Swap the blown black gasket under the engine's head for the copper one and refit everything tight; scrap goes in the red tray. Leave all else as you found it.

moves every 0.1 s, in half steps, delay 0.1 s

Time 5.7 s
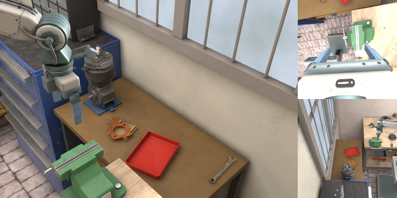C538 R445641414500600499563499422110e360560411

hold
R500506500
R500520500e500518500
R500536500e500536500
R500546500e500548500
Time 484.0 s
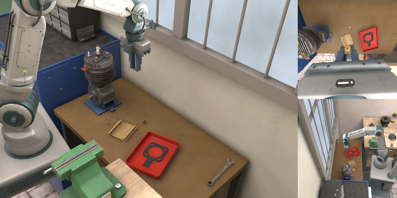C538 R487663509500600500574500432020e422573456

R416466562500508500500
R413476565500506500500
R411486564499506502500
R410494566499506502500
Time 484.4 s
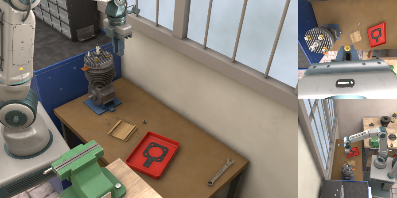C538 R470655521501600500570500429020e413571458

R410498566
R410500566500504500500
R410502566500506500500
R415510564500506500500
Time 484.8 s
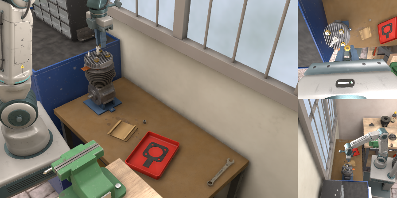C538 R451654535500600500567499426020e410571461

R437536546501506503500
R464560527501506503500
R486558509
R497540503500502500500e522506509
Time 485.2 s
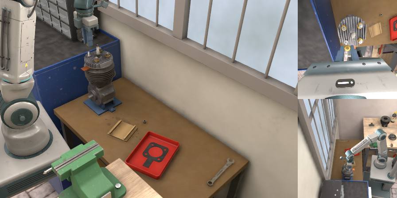C538 R438661545500600500564500423020e413572466

R500522500
R503510499
hold
hold
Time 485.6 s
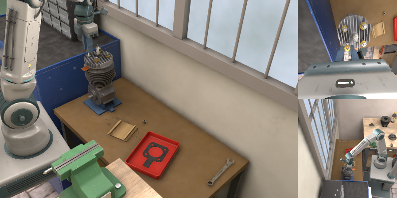C538 R438667545500600500563500423020e416573467

hold
R500500500
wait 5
R501502498
R501504498
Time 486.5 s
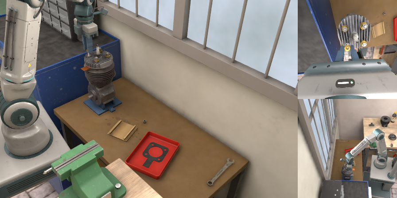C538 R438667545500600500563500423020e416573467

R501508498
R500510500
R502510501
R502510501
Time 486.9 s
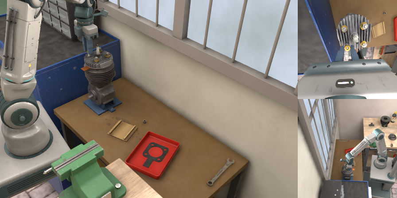C538 R438668545500600500563500423020e417574468

R500512500
R500514500
R500512500
R500512500
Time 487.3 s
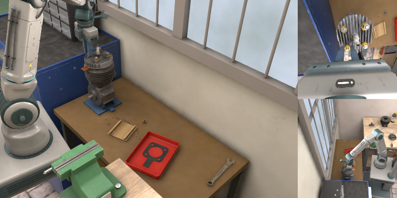C538 R438671545500600500564500423020e418574468

R500512500
R501510498
R501506498
R500500500
hold
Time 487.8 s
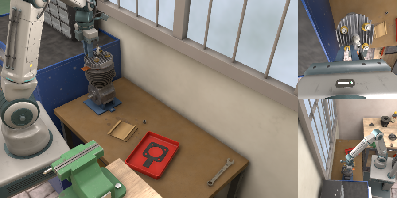C538 R438672545500600500563500423020e418574469

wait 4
R501500498500500500510
hold
hold
hold
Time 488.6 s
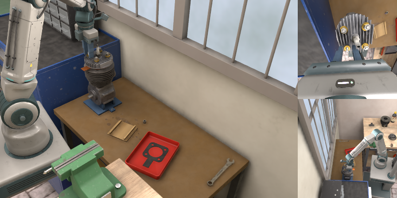C538 R438672545500600500563500423030e418574469

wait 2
R500484500
R500466500
R500444500
R503430499500498500500
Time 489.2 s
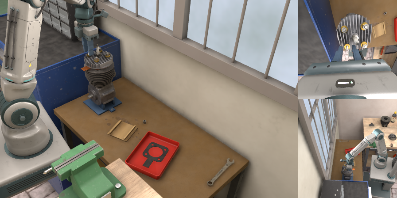C538 R438669545500600500563500423030e417574468

R516422491502490501500
R533426481500478500496
R559448465500456500500
R579476456501436498500
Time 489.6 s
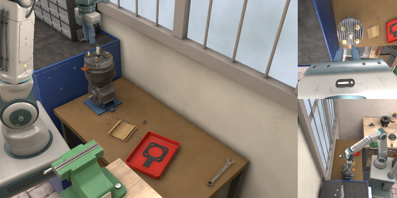C538 R442653543500600500571500430026e412572464

R593494448501426498500
R596498445500422500500
R596500445500422500500
R596502445501424498500
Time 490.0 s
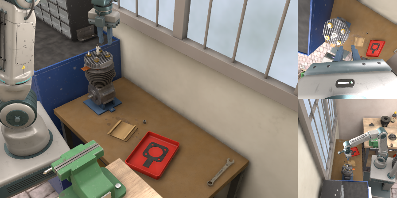C538 R461651532500600500597500475026e413572460

R595500443501424498500
R597500443501424498500
R597500443501422498500e551514479
R594504446501424498500
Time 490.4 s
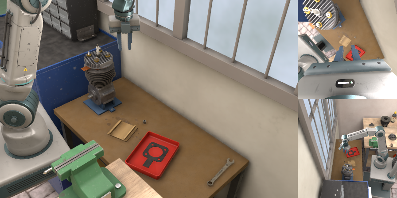C538 R478651522500600501598500521026e420573458

R584516451501430498500
R569536460499440497500
R544568476499464497500
R521594489500486500500
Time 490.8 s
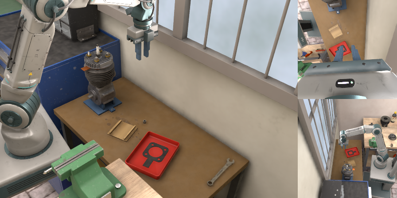C538 R495655512500600500576500564026e432577453

R506608496500498500500
R502610501
R500610500
R500610500
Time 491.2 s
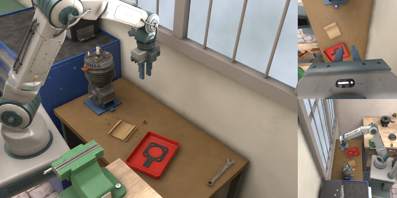C538 R498675510500600500572500569026e441581454

R500610500
R499608502
R499608502
R500610500
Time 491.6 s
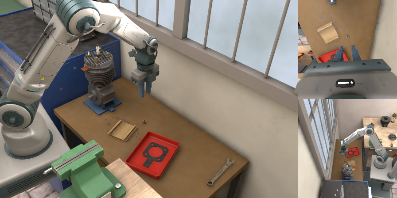C538 R498701510500600500572500569026e451588457

R500610500
R500606500
R501588498
R498568499e532538517
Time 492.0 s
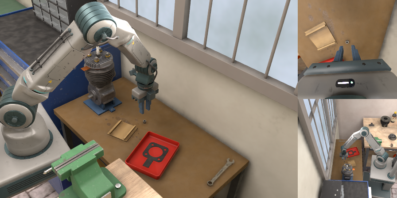C538 R498723510500600500572500569026e461598462

R500542500
R500524500
R500510500
R500504500
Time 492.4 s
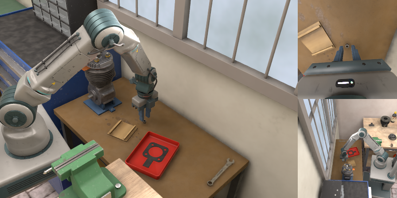C538 R498731510500600500572500569026e466604465

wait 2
R500500500
hold
R500502500
R500510500500504500500
R501520498
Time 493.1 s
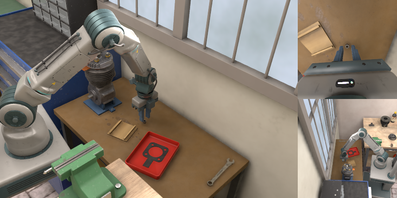C538 R498732510500600500572500569026e467604465

R501526498500504500500
R499526497
R500516500
hold
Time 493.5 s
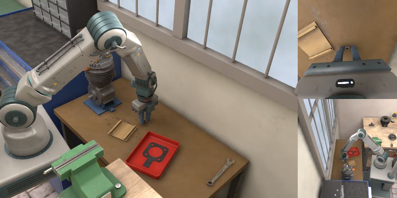C538 R498736510500600500574500568026e468607467

hold
R500500500500500500474
hold
hold
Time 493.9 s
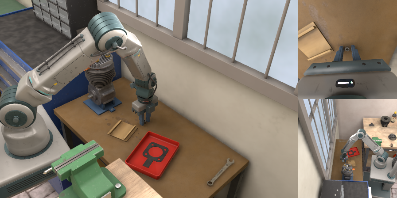C538 R498737510500600500574500568026e469607467

hold
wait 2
R498484499
R498464499500498500500
R500434500500490500500
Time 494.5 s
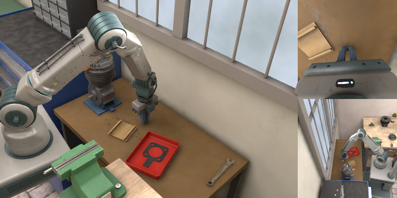C538 R498735510500600500574500568012e468606467

R500410500500482500500
R500394500500476500500
R500388500500474500500
R500386500500474500500
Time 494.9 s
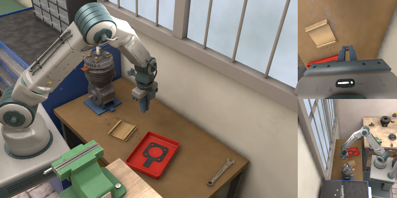C538 R498717510500600500564499577012e462597460

R500386500499474502500
R495388502499474502500
R492388505500472500500
R483390511500470500500
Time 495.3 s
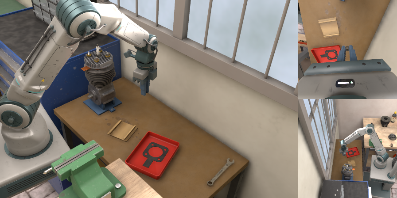C538 R497693510500600500549500587012e452588454

R475390516500470500500
R462398522500468500500
R450404528500466500500
R436416537500464500500
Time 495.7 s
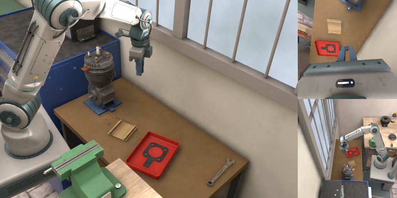C538 R491671514500600500529500596012e440581451

R428428543499464502500
R417444547499466502500
R411456551500468500500
R405470555500470500500
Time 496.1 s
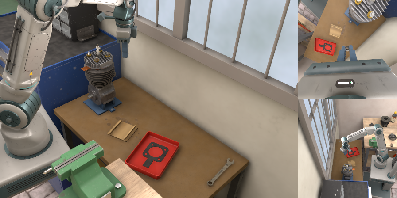C538 R476658523500600500504500600012e429576452

R403480557500470500500
R401490556501472503500e483494515
R401496556501474503500e492498516
R401502556500474500500e498502521
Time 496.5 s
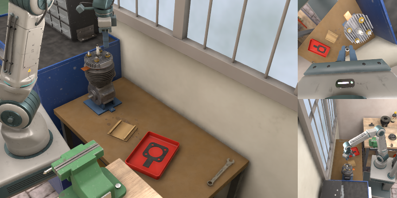C538 R456654534500600500483500599012e422573456

R405508555500474500500
R428534541500474500500
R456560526502476501500
R482560512502482501500
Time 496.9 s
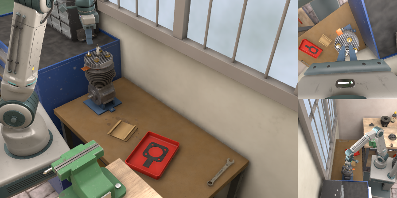C538 R439658544500600500466500594012e424574461

R494542504500490500500
R500522500500496500500
R503510499
hold
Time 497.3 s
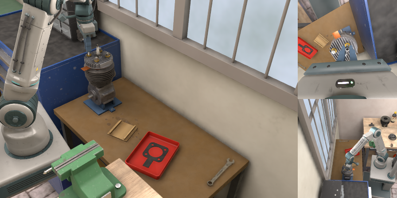C538 R438666545500600500459500591012e428576463

hold
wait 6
R498502499
R498504499
R500508500
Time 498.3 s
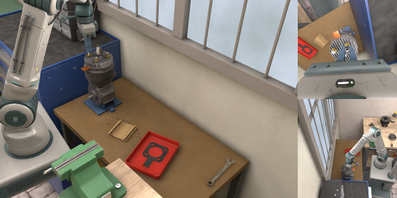C538 R438666545500600500459500591012e429577463

R500510500
R500510500
R500510500
R500512500
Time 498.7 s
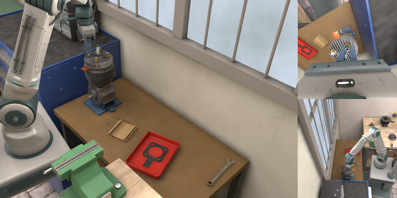C538 R438668545500600500459500591012e429577464

R500512500
R500510500
hold
R500500500
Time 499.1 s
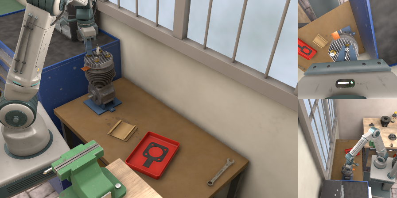C538 R438670546500600500459500591012e430577465

hold
hold
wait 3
R498500499500546500500
R499502497500590500500
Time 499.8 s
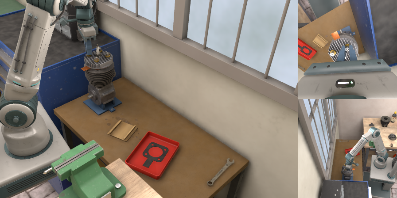C538 R438670546500600500459500591012e430577465

R499502497500614500500
R499502497499614502500
R499502497497616501500
R498500499497616501500
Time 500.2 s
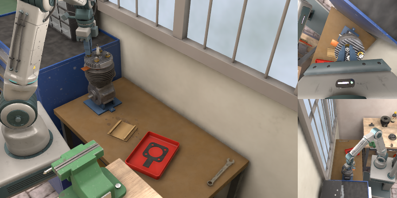C538 R438670545500600500528499596012e423575466

R498500499499616502500
R498500499499616502500
R498500499499616502500
R498500499499614502500
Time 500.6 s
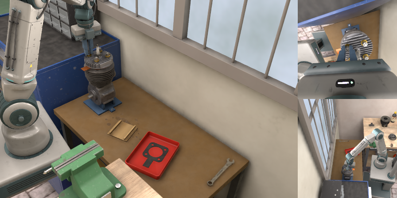C538 R438670545501600500589499545012e418574468

R500500500499614502500
R500500500499616502500
R500500500499616502500
R500500500499616502500
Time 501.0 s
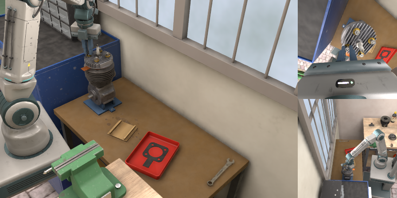C538 R438670545501600500594499467012e415573469

R500500500499616502500
R500500500499616502500
R500500500501616503500
R500500500501616503500
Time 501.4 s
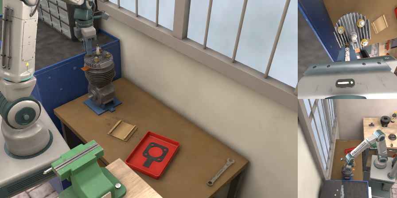C538 R438670545501600500540499408012e412573470

R500500500501616503500
R500500500499616502500
R500500500499614502500
R500500500501614503500
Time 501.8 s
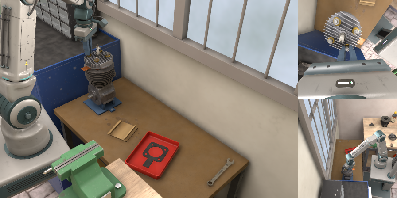C538 R437670545501600500461500408012e411573470

R500500500501616503500
R500500500499608502510
R500500500499570502500
R500500500499530502500
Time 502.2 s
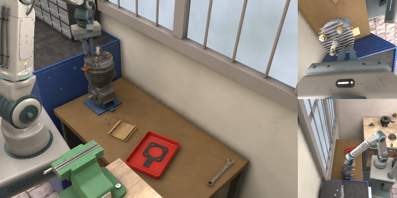C538 R438670545500600500410500456012e409573471

hold
R500500500500492500500
R500500500503452499500e508500495
R500500500503410499500
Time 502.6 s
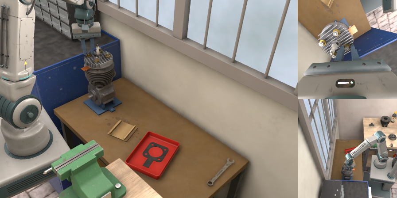C538 R438670546500600500403500475022e409573471

R501500498500388500500
R500500500500382500500
R500500500500382500500
R501500498503382499500
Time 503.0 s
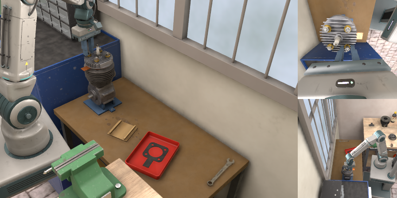C538 R437670546500600500443500418022e411573471

R500500500501382498500
R500500500500382500500
R500500500500382500500
R501500498500382500500
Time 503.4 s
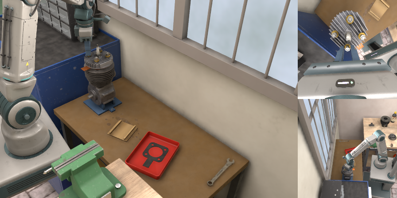C538 R437670545500600500522500402022e413573470

R501500498501382498500
R500500500500382500500
R500500500502382501500e517502494
R500498500502382501500
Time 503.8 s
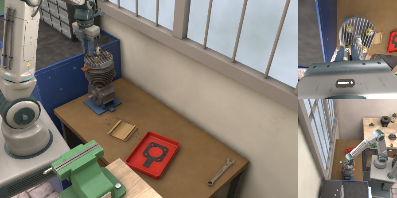C538 R438670545500600500581500442022e415573469

R501500498501382498500
R500500500501382498500
R500500500500382500500
R500500500500382500500
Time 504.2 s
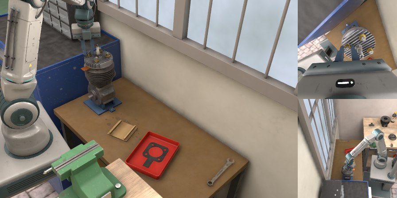C538 R438670545500600500595500531022e418574468

R500500500500382500500e525506490
R498500499502382501500
R501500498502382501500
R501500498503382499500
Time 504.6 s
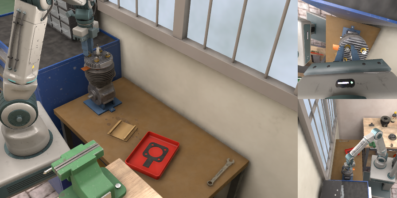C538 R438670545500600500541500591022e423575467

R500500500501382498500
R500498500501382498500
R500500500500382500500e550518487
R501500498500390500500
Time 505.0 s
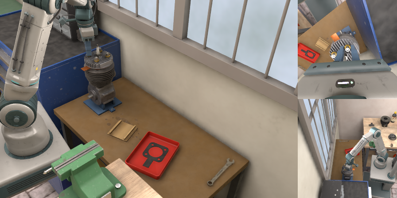C538 R438670545500600500460500592022e429577465

R503500499502430501500
R500498500500472500500
hold
R500500500500500500478
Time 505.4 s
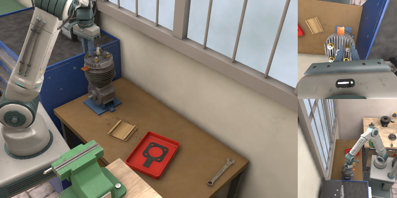C538 R438670545500600500420500559022e436580463

hold
hold
hold
hold
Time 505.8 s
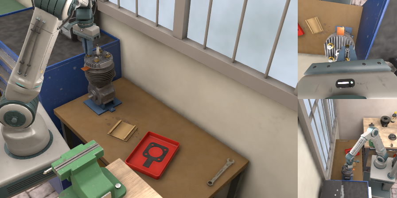C538 R438670545500600500419500559012e436580463

hold
R500502500500546500500
R500502500500592500500
R500502500500618500500
R501502498499618502500
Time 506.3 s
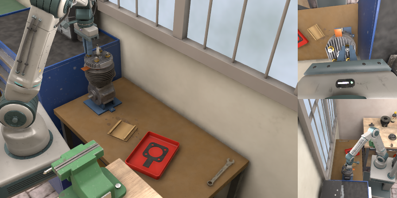C538 R438670545500600500441500581012e432578464

R501502498497618501500
R501502498497618501500
R501502498497618501500
R501502498497618501500
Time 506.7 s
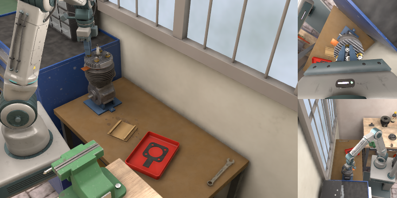C538 R437670545500600500519500598012e423575466

R501502498497618501500
R501502498497618501500
R501502498497618501500
R501502496497618501500
